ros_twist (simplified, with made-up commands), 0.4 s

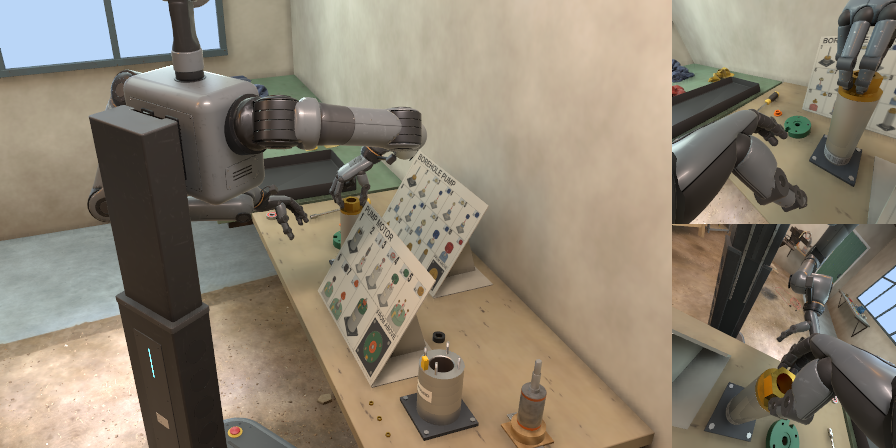R 494 -94 1006, -1 -1 -100, -71 70 0, 39, tips 17 19 123, 26 74 124, 6 75 124, -13 42 57. L 397 35 923, 19 -49 -85, -93 -36 0, 79, tips 17 1 123, 28 -94 125, 6 -94 125, -13 -40 67. Base. Camera -846 -1141 1857, 68 56 -48, 63 -78 -2

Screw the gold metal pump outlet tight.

right_twist: {linear: {x: 0.000, y: -0.003, z: 0.002}, angular: {x: -0.02, y: -0.01, z: -1.96}}
right_gripper: {position: 0.024}
right_thumb: {thumb_x: 0.000, thumb_y: 0.000, thumb_z: 0.000}
right_index: {index_x: 0.000, index_y: 0.000, index_z: 0.000}
right_middle: {middle_x: 0.000, middle_y: 0.000, middle_z: 0.000}
right_ring: {ring_x: 0.000, ring_y: 0.000, ring_z: 0.000}
left_twist: {linear: {x: 0.000, y: 0.000, z: 0.000}, angular: {x: 0.00, y: 0.00, z: 0.00}}
left_gripper: {position: 0.078}
left_thumb: {thumb_x: 0.000, thumb_y: 0.000, thumb_z: 0.000}
left_index: {index_x: 0.000, index_y: 0.000, index_z: 0.000}
left_middle: {middle_x: 0.000, middle_y: 0.000, middle_z: 0.000}
left_ring: {ring_x: 0.000, ring_y: 0.000, ring_z: 0.000}
cmd_vel: {linear: {x: 0.000, y: 0.000}, angular: {z: 0.000}}
